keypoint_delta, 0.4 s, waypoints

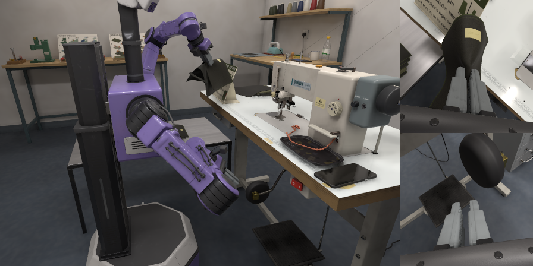R 132 567 856, 74 64 -18, -23 0 -97, 13. L 40 133 1191, 41 77 49, 76 0 -65, 8. Base. Camera 1127, -1 38 93, 100 1 0

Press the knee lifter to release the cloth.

R500501500499500501500500501 L500500500496500503503500497 B482500500
